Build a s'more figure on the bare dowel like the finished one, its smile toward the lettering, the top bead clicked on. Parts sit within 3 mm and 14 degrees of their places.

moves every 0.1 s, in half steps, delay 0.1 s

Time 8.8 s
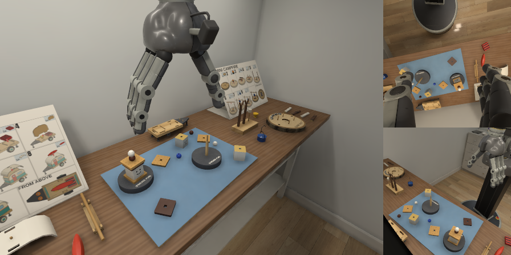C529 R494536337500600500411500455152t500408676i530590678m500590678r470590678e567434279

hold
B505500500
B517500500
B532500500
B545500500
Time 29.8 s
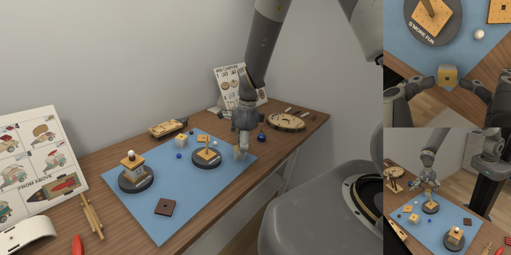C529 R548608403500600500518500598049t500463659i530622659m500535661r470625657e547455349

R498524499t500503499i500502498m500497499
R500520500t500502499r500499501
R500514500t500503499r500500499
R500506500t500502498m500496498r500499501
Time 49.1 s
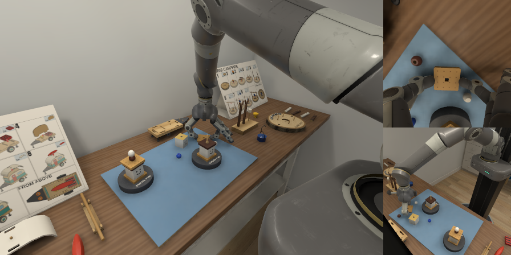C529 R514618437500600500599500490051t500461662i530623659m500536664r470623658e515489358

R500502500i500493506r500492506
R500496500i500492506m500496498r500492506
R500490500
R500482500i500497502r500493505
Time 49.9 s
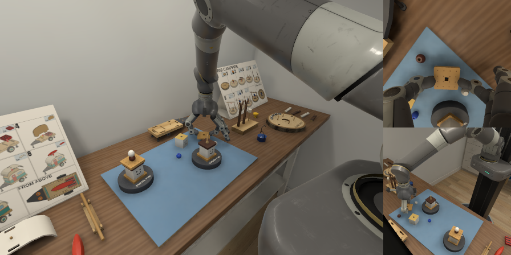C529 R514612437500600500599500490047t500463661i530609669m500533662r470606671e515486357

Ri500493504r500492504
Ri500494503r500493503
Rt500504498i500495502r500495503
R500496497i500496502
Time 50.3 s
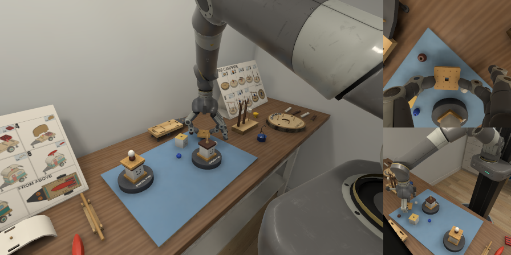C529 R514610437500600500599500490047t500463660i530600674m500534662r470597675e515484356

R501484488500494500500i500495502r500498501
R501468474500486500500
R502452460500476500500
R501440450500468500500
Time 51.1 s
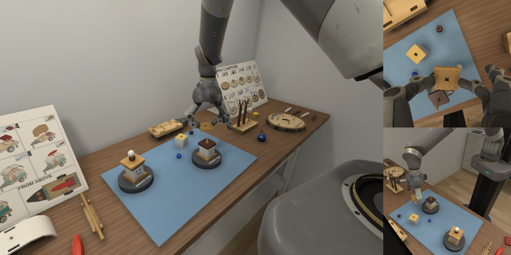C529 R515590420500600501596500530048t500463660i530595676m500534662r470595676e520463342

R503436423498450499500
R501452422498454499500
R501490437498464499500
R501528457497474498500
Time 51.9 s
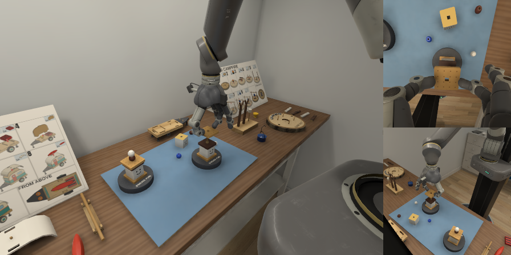C529 R515586399500600500573500569048t500463660i530595676m500534662r470595676e529448329

hold
hold
R498502503
R495506507
R497510505
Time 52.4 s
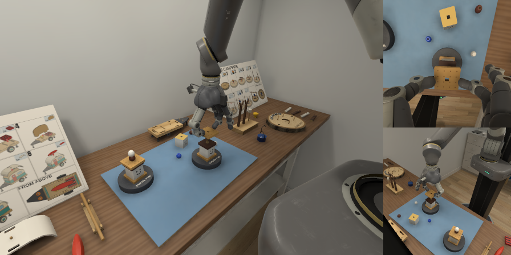C529 R515586399500600500573500568048t500463660i530595676m500534662r470595676e529449329

R499514502
R501516498
R501520498
R500524500
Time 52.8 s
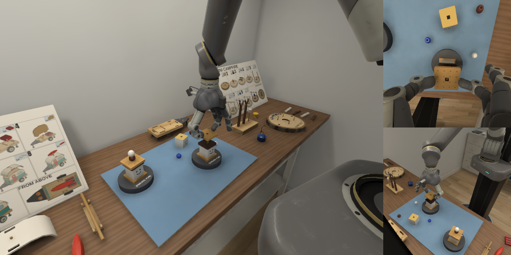C529 R515589400500600500573500569048t500463660i530595676m500534662r470595676e528450331

R500524500
R502520501
R500518500
R500514500
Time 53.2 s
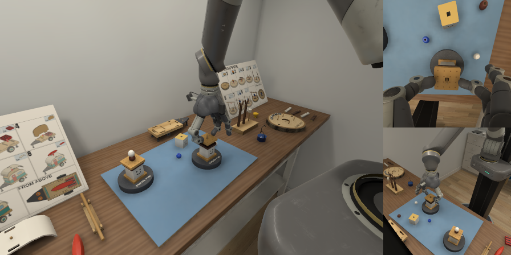C529 R515594400500600500573500568048t500463660i530595676m500534662r470595676e526453333

R500510500t500503499m500495498
Rt500501500m500498500
Rt500499500m500501501
Rt500498503m500502503
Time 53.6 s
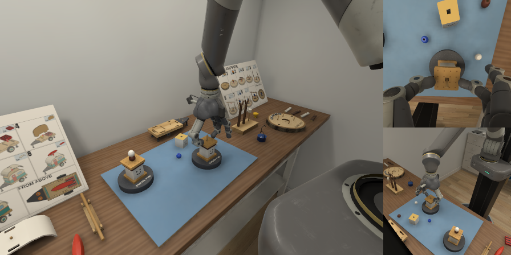C529 R515597400500600500573500568048t500463660i530595676m500534662r470595676e526454335

hold
Ri500511494m500502502r500511494
Ri500517491r500517491
Ri500517491m500501500r500517491
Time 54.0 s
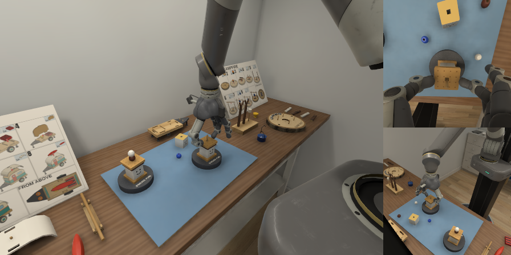C529 R515596400500600500573500568052t500461663i530596675m500536664r470596675e526454335

Rt500499499i500516490m500501500r500516490
Ri500514489r500514489
Ri500511491r500511491
R500496500t500503497i500508493m500496496r500508493
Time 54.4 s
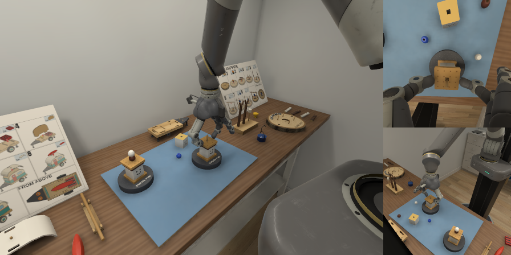C529 R515596400500600500573500568053t500461663i530617663m500537664r470617663e526454335

R499480504t500505495i500504497m500491495
R496466512502502501500m500496496
R488470541503508502500m500497498
R480488569504512501500m500497500
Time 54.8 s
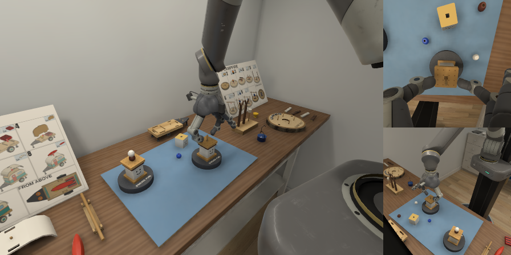C529 R514592401500600501573500568043t500464659i530625656m500531660r470624657e527452333

R474508592506516502500t500501500
R472520598508518503500t500502501
R474528596510520503500
R472534595510520503500t500503500m500499499
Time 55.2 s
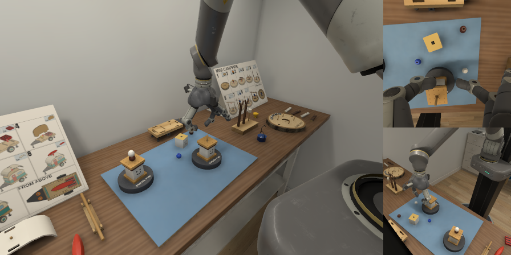C529 R509593419499600505581498559039t500466657i530625657m500528660r470625657e522461341

R473538594510520503500t500504499i500498502m500496498r500496503
R474542592510518503500t500501500i500499500m500499500r500500501
R478542580510514503500t500502499i500498501m500496499r500498502
R482540563508512503500t500502501i500501499m500502501r500502498
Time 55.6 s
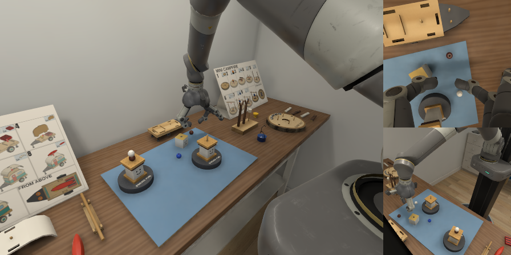C529 R503601440499599511588496547034t500469657i530623658m500526659r470623658e516476352

R491536537i500505496r500501499
R497532515504502501500i500505496
R499520504i500504496
Ri500501499
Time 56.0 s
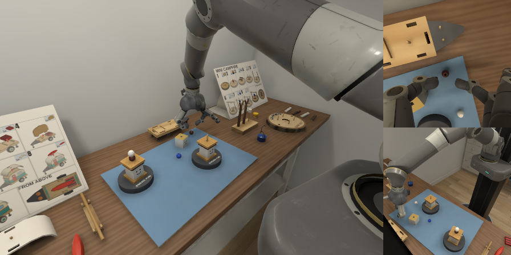C529 R500609449499599514591495541034t500470658i530624658m500527660r470624657e515487357

R500500500i500501499
Ri500503497
hold
R500508500
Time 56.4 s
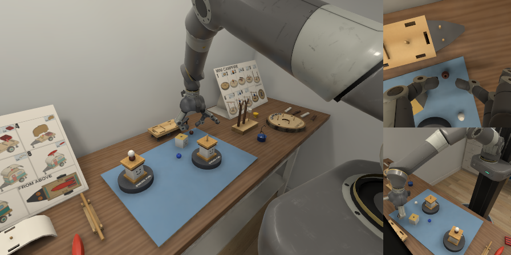C529 R500610449499599515591495541034t500471658i530623659m500527660r470625657e515487357

R499516502
R499522502
R499524502
R500524500
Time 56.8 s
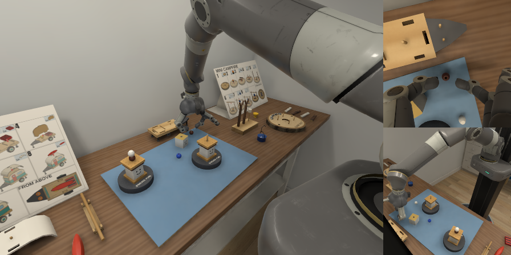C529 R500613450499599515591495541034t500471658i530622659m500527660r470625657e514489358

R500522500i500502498
R500516500t500502499i500501499m500497499r500497503
R501512498t500500499i500503497m500500501r500500501
Rt500502499i500502498m500497499r500498502
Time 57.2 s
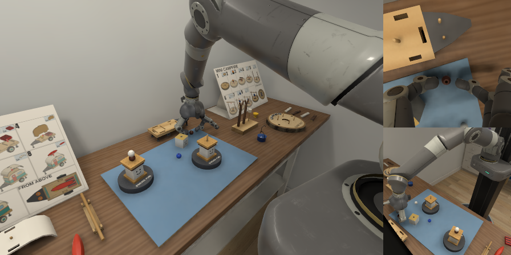C529 R500618450499599515591495541033t500471658i530621660m500527660r470624657e514492360

Rt500503499i500498501m500496499r500494505
Rt500500501i500505496m500499500r500501499
Rt500504501i500505495m500496501r500504496
Rm500496501
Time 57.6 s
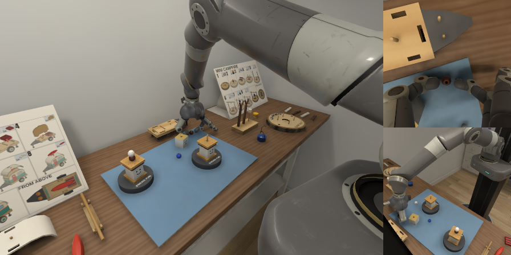C529 R500618449499599515591495541028t500473657i530618663m500524659r470618663e514492360

Rt500504500
Rt500504500m500495500
Rt500504500m500495500
Rm500495500
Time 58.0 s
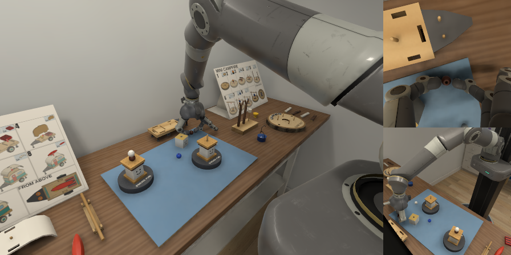C529 R500618449499599515591495541021t500476658i530620661m500520660r470620661e514492360

Rt500504500m500495500
Rt500500499i500505496m500498499r500504496
Rt500502498i500501499m500496497r500501499
Ri500497502r500497503
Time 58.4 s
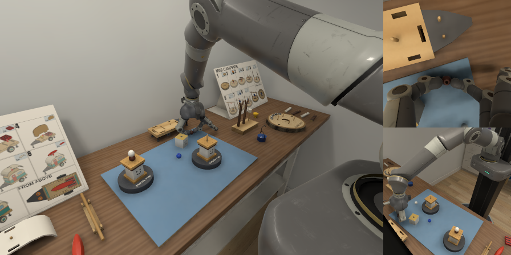C529 R500618449499599515591495541016t500478659i530620661m500517661r470620661e514492360

R500498500t500504498i500494505m500494498r500495504
R500492500i500495504r500495504
R500484500i500498502r500495503
R500478500i500498501m500495498r500496503
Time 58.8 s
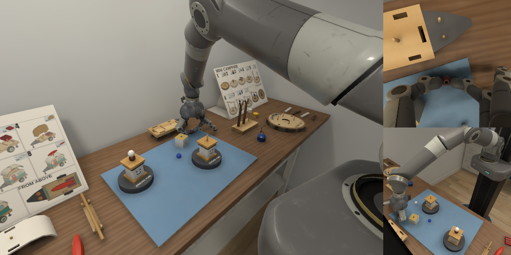C529 R500617449499599515591495541015t500478658i530613667m500516660r470615666e514492359

R500472500
R500468500i500498501r500495503
R500474500i500496503r500498502
Ri500495503
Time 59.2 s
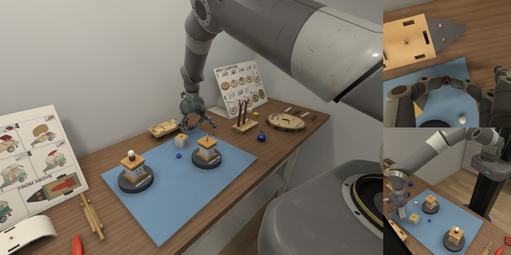C529 R500611449499599515591495541015t500478658i530610668m500516660r470609669e514488358

Rr500498501
Ri500499500r500498501
Ri500498501
R504492491500504500500t500505498i500497501m500492496r500498501
R508482474500512500500t500507497i500495502m500489494r500496502
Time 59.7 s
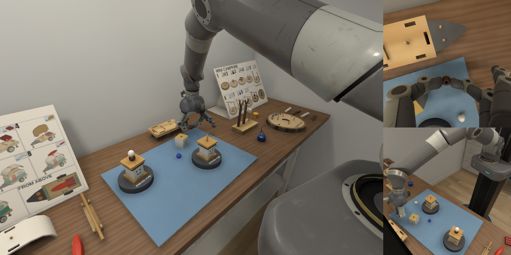C529 R500610449499599515591495541015t500478658i530606671m500516660r470607670e514488358

R513468453500522500500i500495503r500495503
R516456436500530500500t500508496i500493503m500488494r500495503
R520450423500542500500i500494503r500495503
R526446415500552497500
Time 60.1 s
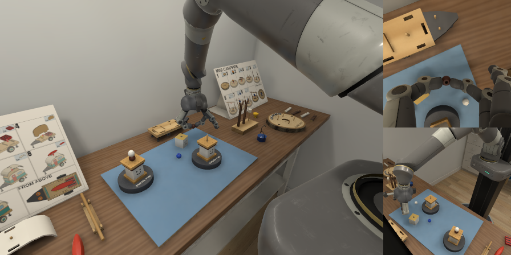C529 R503604440501599515596495527013t500479658i530600674m500515660r470603673e512478350

R526444411500556497500i500498501
R526444408498558499500
R527446406498558499500
R526450408500556497500
